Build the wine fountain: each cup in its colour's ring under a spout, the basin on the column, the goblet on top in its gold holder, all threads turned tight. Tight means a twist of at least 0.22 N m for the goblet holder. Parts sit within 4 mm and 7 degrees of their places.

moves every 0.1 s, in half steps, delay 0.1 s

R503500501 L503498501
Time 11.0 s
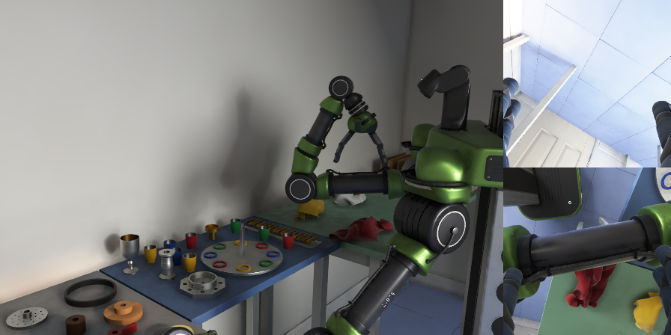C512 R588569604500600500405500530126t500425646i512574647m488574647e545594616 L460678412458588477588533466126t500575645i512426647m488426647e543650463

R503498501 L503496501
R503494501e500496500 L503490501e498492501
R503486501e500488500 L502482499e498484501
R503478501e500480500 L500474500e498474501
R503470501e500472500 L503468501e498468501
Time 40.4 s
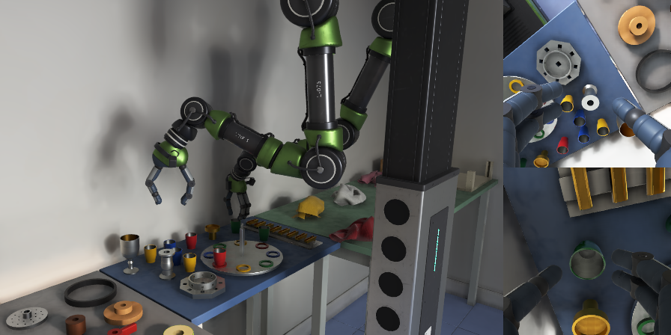C512 R488635660500600500568500426049t500467645i512532647m488532647e575550616 L450584537500600500401500484048t500534645i512468647m488468647e546556517

R500532497t500505500
R501520499t500506500i500494500m500494500
Rt500506500i500494500m500494500
R503502500t500506500i500494500m500494500
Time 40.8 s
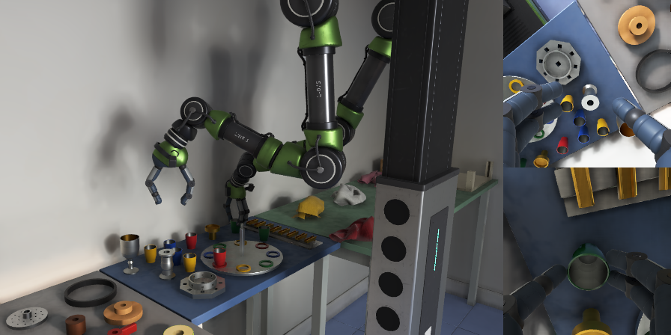C512 R487640660501600500568500426037t500472646i512526647m488526647e572549617 L449584537500600500401500484048t500534645i512468647m488468647e546556517

Rt500502499i500498499m500498499
Rt500506497i500496498m500496498
R503498500t500510497i500493498m500493498
R503486500t500511497i500492498m500492498
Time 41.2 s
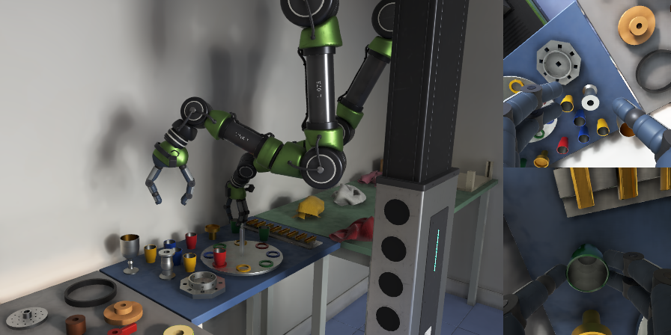C512 R487641660500600500568500426033t500474646i512524647m488524647e572549618 L450584537500600500401500484048t500534645i512468647m488468647e546556517

R504470496501498501500
R515454483501494501500
R528444465500488500500
R547444436499482499500
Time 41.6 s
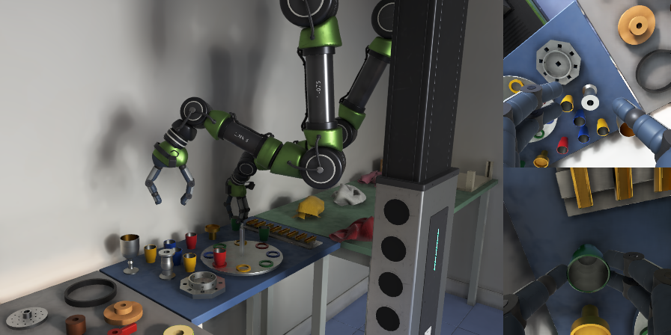C512 R488637659500600501569500427032t500475645i512524647m488524647e575550616 L449584537500600500401500484048t500534645i512468647m488468647e546556517

R561448408499474499500
R571458380499468499500
R571468360499464499500
R569480346499462499500
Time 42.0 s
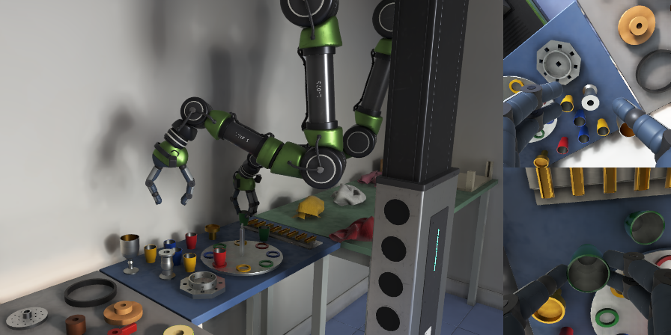C512 R497628645501600500578500437032t500475645i512524647m488524647e591555608 L450584537500600500401500484048t500534645i512468647m488468647e546556517

R563488340499460499500
R557498337499460499500
R552504337499460499500
R543514337497462497500
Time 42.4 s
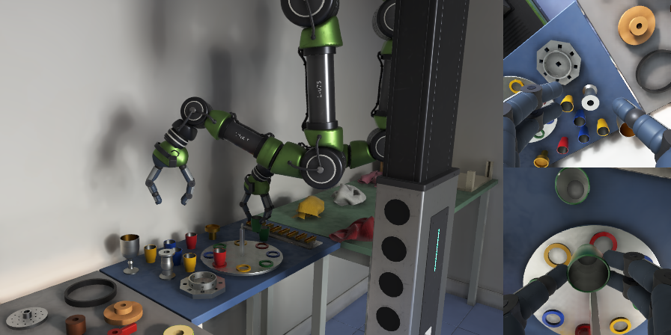C512 R508625618501600501590499457032t500475645i512524647m488524647e608557603 L450584537500600500401500484048t500534645i512468647m488468647e546556517

R533522341497464497500
R522534360497468497500
R511542387499474499500
R504544427497482500500
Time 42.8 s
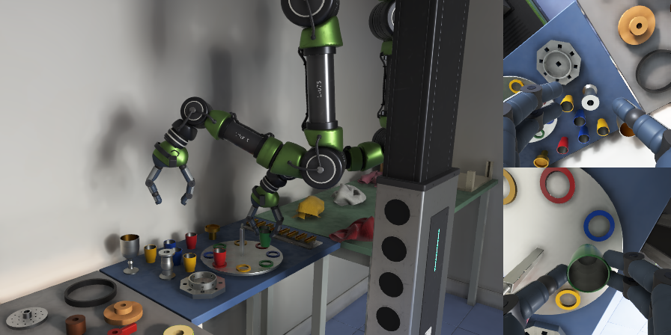C512 R514628592502600501597498478032t500475645i512524647m488524647e613557605 L450584537500600500401500484048t500534645i512468647m488468647e546556517

R501540458497488500500
R502526482
hold
hold
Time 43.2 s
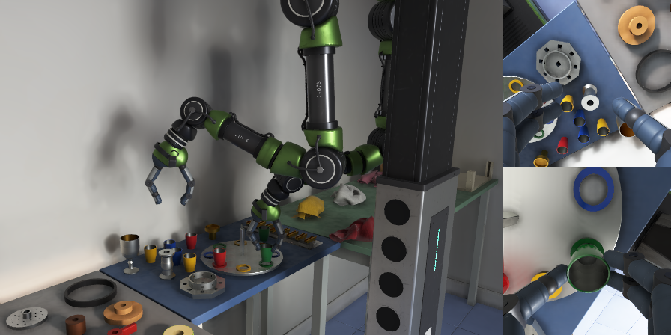C512 R514635582503600501599497487032t500475645i512524647m488524647e610557604 L449584537500600500401500484048t500534645i512468647m488468647e546556517

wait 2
R501500499
hold
R501504499
R500508500
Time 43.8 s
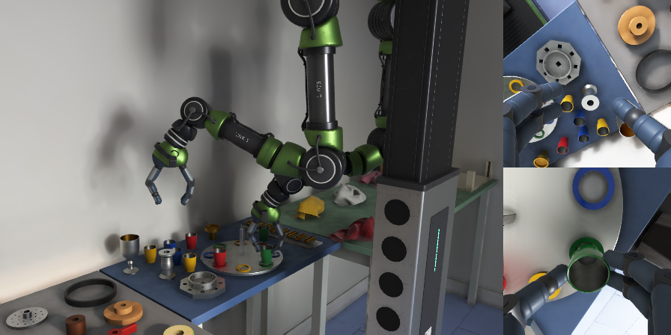C512 R514636582503600500599497487032t500475645i512524647m488524647e609557604 L450584537500600500401500484048t500534645i512468647m488468647e546556517

R501512499
R503512500
R503508500
hold
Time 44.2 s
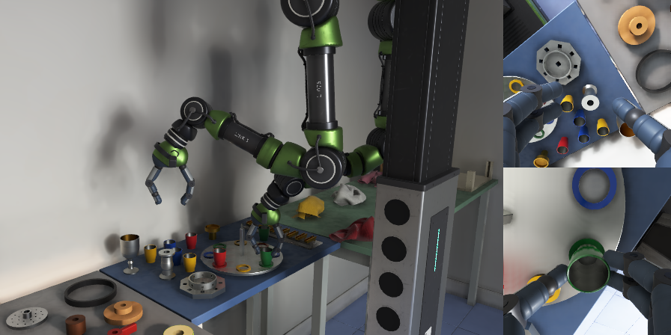C512 R514638581503600500599497487032t500475645i512524647m488524647e609557604 L450584537500600500401500484048t500534645i512468647m488468647e546556517

hold
Rt500507498
Rt500503499i500497499m500496499
R503498500t500499500i500501500m500501500
Rt500498500i500502500m500502500
Rt500497500i500503500m500503500
Rt500497500i500504500m500504500
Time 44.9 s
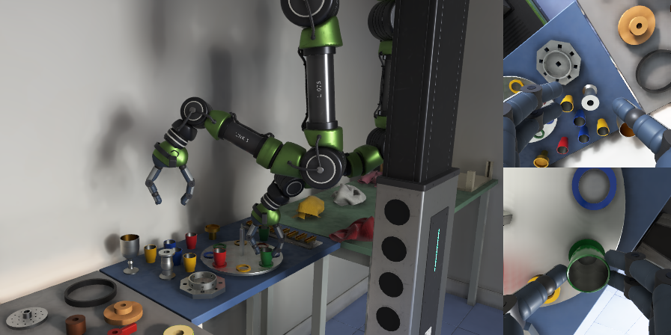C512 R514638582503600500599497487035t500473645i512526647m488525647e609557604 L450584537500600500401500484048t500534645i512468647m488468647e546556517

Rt500495500i500506500m500506500
hold
Ri500503500
Rt500498500i500502500m500502500
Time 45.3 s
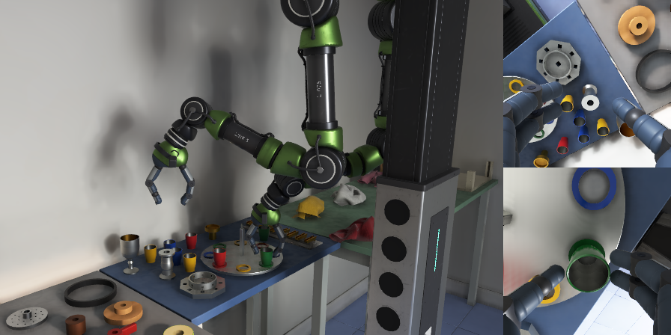C512 R514638582503600500599497487046t500468645i512531647m488531647e609557604 L450584537500600500401500484048t500534645i512468647m488468647e546556517

R501486501
R501470504
R502452531500508506500
R504442565497520511500
R506442605497532514500
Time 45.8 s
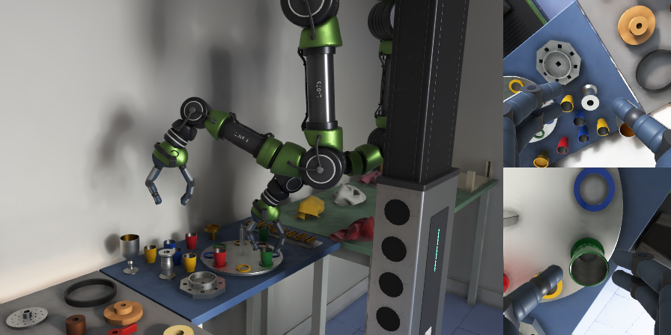C512 R514634583502600500599498486048t500467645i512532647m488532647e611557605 L449584537500600500401500484048t500534645i512468647m488468647e546556517

R506448633498540516500
R504464651500546511500
R501482660501548507500
R501508657503548500500
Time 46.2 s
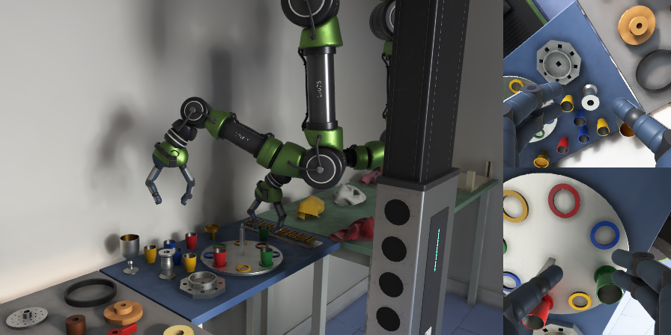C512 R514625604494600498593506465048t500467645i512532647m488532647e619556604 L450584537500600500401500484048t500534645i512468647m488468647e546556517

R499528650502544496500
R497540630502538493500
R496544609502532490500
R498540579502522490500
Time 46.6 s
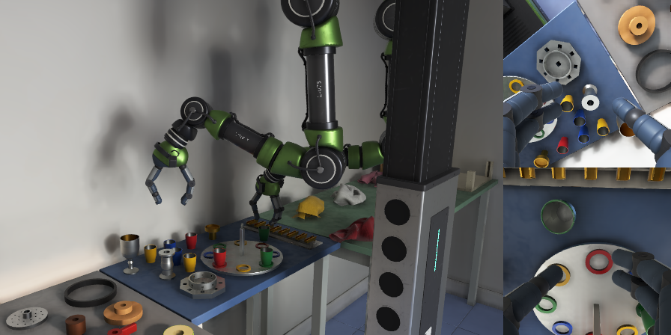C512 R514627627494600500582505443048t500467645i512532647m488532647e614556602 L450584537500600500401500484048t500534645i512468647m488468647e546556517

R499532554500514492500
R501518530500508494500
R501508513
hold
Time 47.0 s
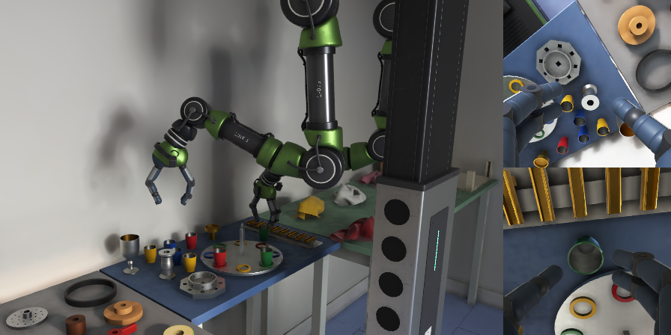C512 R513634641500600500574500433048t500467645i512532647m488532647e606557604 L450584537500600500401500484048t500534645i512468647m488468647e546556517

hold
hold
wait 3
R500498497
hold
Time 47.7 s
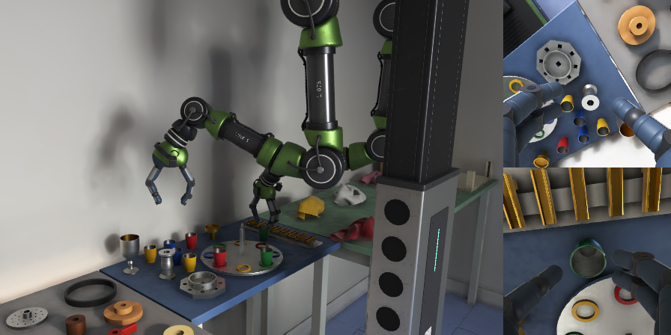C512 R513634642500600500574500432048t500467645i512532647m488532647e606557604 L450584537500600500401500484048t500534645i512468647m488468647e546556517

hold
hold
R503514500
R504528502t500504501i500496500m500495500
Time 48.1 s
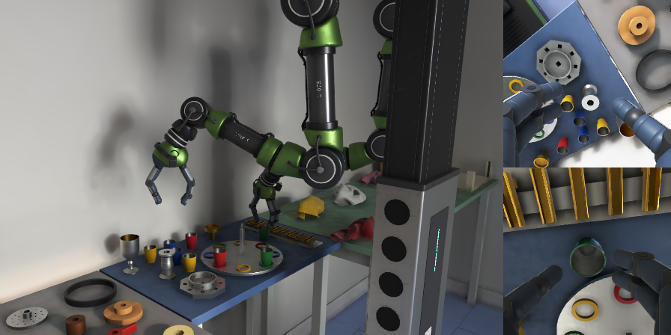C512 R513634641500600500574500432048t500467645i512532647m488532647e606557604 L450584537500600500401500484048t500534645i512468647m488468647e546556517

R504536502i500495500
R503532500t500505500i500495500m500494500
R501520499t500506500i500495500m500494500
R501510499t500506500i500495500m500494500
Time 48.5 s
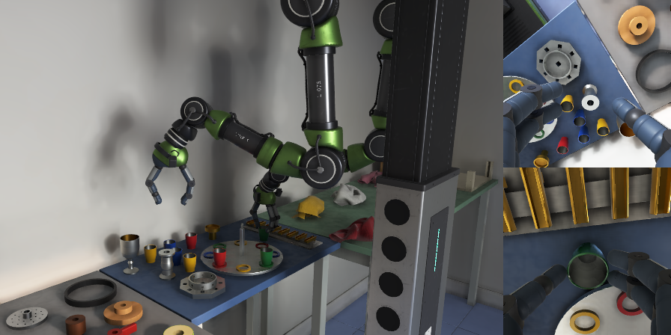C512 R514640641501600500574500432040t500471646i512528647m488528647e604557604 L450584537500600500401500484048t500534645i512468647m488468647e546556517

Rt500506500i500495500m500494500
Rt500500499i500495500m500499500
Rt500504498i500497499m500497499
R501496499t500508497i500495498m500494498
R494484500500498500500t500511497i500495498m500493498
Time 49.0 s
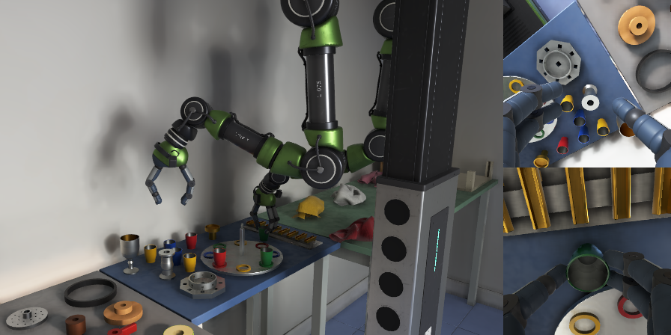C512 R514641641500600500574500432033t500474645i512524647m488524647e604557604 L450584537500600500401500484048t500534645i512468647m488468647e546556517

R483472500500496500500t500508498m500494498
R448464492500488500500
R414466480500482500500
R384472459499476499500
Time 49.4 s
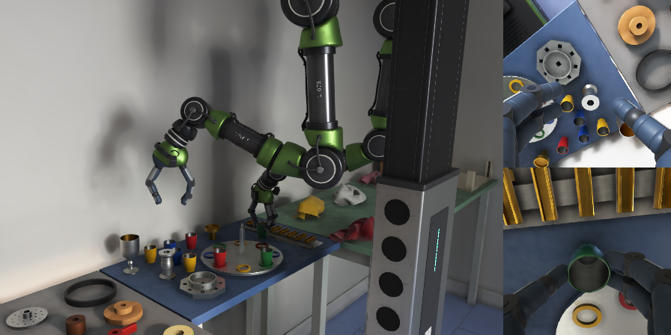C512 R510637641500600500575500434031t500476645i512524646m488524647e602557605 L450584537500600500401500484048t500534645i512468647m488468647e546556517

R373480439499472499500
R374488421499470499500
R389494410499470499500t500509498i500494498m500493498
R411500410499474499500i500493498m500492498
